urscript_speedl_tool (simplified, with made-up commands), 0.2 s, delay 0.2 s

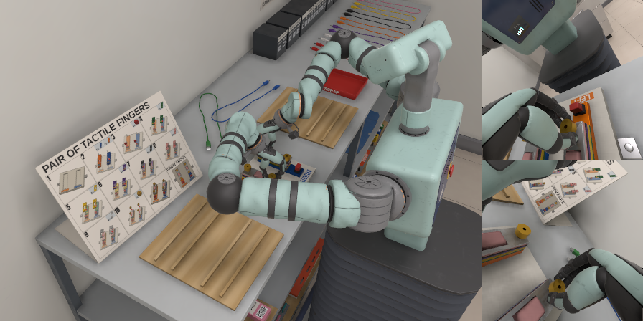R 84 930 1072, 0 100 1, -97 -1 24, 16, tips 12 25 104, 18 54 105, 3 53 105. L 104 930 942, 0 100 0, -100 0 -2, 17, tips 13 -24 104, 18 -54 105, 3 -52 104. Base. Camera 1847, 1 68 74, 100 -1 0

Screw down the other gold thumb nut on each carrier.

right: speedl(in_tool([-0.001, -0.004, 0.001, 0.04, 0.00, -1.44]), a=5)
right: rq_move(189)
right: set_thumb([-0.001, -0.010, 0.000])
right: set_index([0.001, 0.010, 0.001])
right: set_middle([0.000, 0.010, -0.001])
left: speedl(in_tool([-0.001, -0.001, 0.002, 0.00, 0.00, -1.46]), a=5)
left: rq_move(187)
left: set_thumb([-0.001, 0.010, 0.001])
left: set_index([0.001, -0.011, 0.002])
left: set_middle([0.000, -0.010, 0.001])
set_base([0.000, 0.000, 0.00])
